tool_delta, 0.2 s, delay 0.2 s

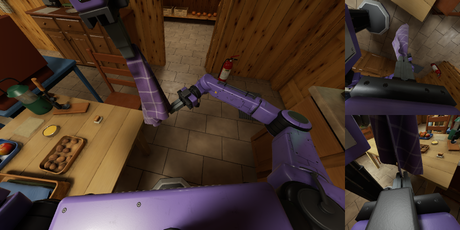R -8 432 326, -81 31 -50, -53 0 85, 7. L -107 140 282, 17 98 11, -7 -10 99, 2. Base. Camera 685, 0 82 57, 100 0 0

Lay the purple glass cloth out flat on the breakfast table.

R497500501500500500497 L500500500500500500498 B500500500
